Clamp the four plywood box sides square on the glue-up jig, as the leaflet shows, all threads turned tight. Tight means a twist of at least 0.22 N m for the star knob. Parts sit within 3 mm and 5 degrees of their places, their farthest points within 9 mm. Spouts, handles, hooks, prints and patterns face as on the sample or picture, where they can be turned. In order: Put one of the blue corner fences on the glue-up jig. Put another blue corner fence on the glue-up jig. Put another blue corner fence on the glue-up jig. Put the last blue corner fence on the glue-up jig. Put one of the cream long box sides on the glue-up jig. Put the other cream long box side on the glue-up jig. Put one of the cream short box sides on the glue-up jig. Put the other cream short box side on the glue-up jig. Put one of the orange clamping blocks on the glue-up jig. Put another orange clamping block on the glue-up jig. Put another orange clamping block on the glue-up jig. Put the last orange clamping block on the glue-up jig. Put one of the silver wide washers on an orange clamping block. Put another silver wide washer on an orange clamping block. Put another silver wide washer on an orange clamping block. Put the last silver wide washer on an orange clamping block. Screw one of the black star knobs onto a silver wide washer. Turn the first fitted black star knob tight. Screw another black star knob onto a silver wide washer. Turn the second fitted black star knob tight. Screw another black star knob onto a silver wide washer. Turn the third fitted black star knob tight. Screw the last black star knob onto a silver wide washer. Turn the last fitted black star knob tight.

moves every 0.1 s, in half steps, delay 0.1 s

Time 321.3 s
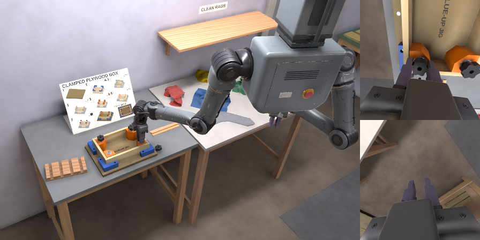C540 R653800608500600500600500499022e702744532 L473831596500600500474500597033e547753549

L500498500499614502500e478500470
L500498500499614502500
L500498500499614502500
L500498500499616502500
L500498500499616502500
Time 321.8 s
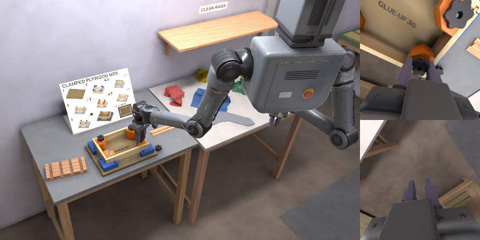C540 R653800608500600500600500499022e702744532 L473831596500600500575500566033e540752543

L500498500499614502500
L500498500499614502500
L498498499502616501500
L498498499502616501500
L498498499502614501500
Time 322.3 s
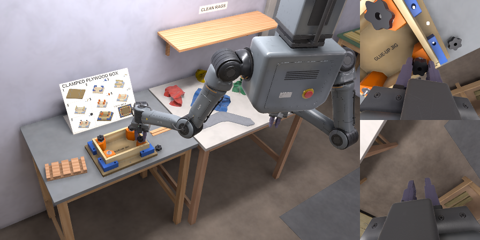C540 R653800608500600500600500499022e702744532 L473831596500600500596500473033e530749539

L498498499502614501500
L498498499502616501500
L498498499502614501500
L498498499502602501500e458472489
L497498500500590500500
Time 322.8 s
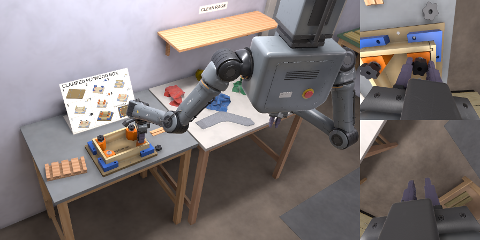C540 R653800608500600500600500499022e702744532 L473831596500600500510500400033e512740534

L497498500500576500500
L497498500500562500500
L497498500500550500500
L497498500500540500500
L497498500500524500500
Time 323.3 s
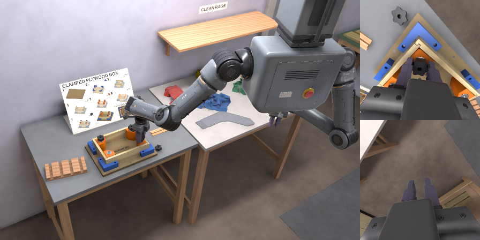C540 R653800608500600500600500499022e702744532 L473831596500600500455500411033e506736533

hold
hold
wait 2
L499498502502504501514
hold
hold
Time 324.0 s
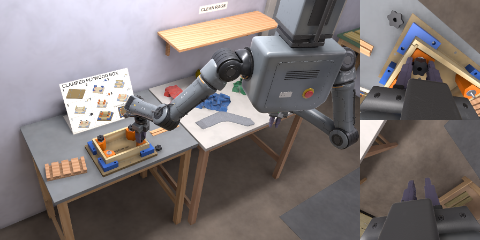C540 R653800608500600500600500499022e702744532 L473831596500600500447500415033e505735533

hold
hold
hold
L501498498500494500500e506506499
L500494500500484500500e508510499
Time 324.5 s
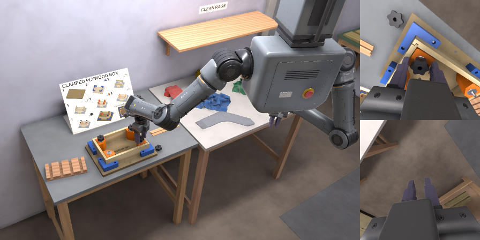C540 R653800608500600500600500499022e702744532 L473830596500600500446500416047e505735533

L500486500500464500500
L500476500500440500500
L502470501500420500500
L503470503500406500500e541528510
L507474503500398500511e551534516
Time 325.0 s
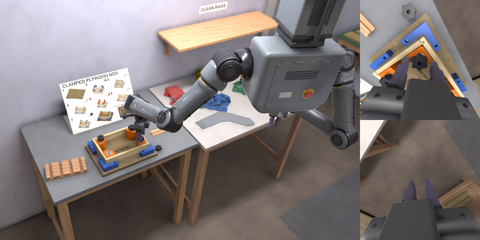C540 R653800608500600500600500499022e702744532 L473825596500600500487500401047e509738532

L516480505500396500500
L521488506500396500500
L526496506500396500500
L528500507500396500500e574532526
L528500507500396500500
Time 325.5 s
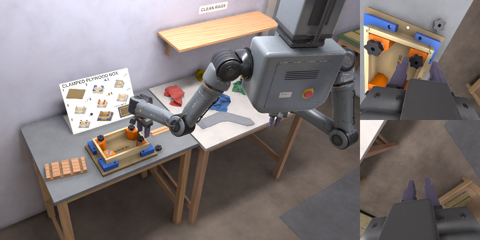C540 R653800608500600500600500499022e702744532 L478821597500600500582500442058e529749539

L528500507500396500500
L528500507500396500500
L528502507500396500500
L529502505500396500500
L529500505500398500500
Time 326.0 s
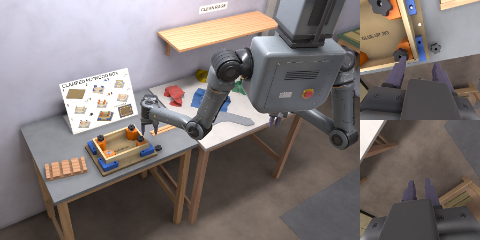C540 R653800608500600500600500499022e702744532 L485821599500600500596500529058e544753541

L529500508500398500500
L529500508500396500500
L527500504499396502500
L526508506499404502500
L523520506500414500500
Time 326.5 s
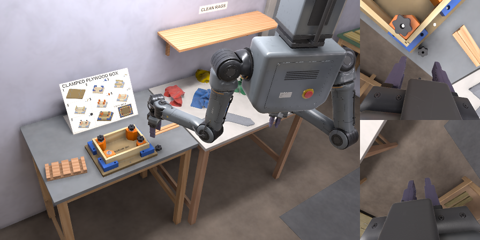C540 R653800608500600500600500499022e702744532 L493821601500600500528500596058e556754539

L519542505502432501500
L513566503502454501500
L506578499500472500500
L502578501500488500500
L499564502
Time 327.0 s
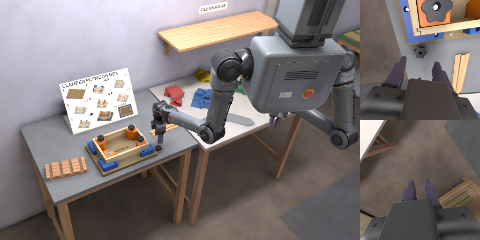C540 R653800608500600500600500499022e702744532 L498837602500600500471500596058e555754539

L500542500e481498505
L500522500
hold
hold
hold
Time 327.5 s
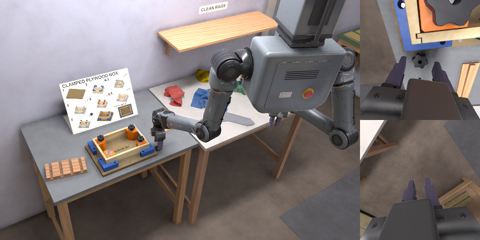C540 R653800608500600500600500499022e702744532 L498845602500600500471500596058e553754540

hold
L502510501500500500488
L502518501
L502524501
L502526501
L502522501
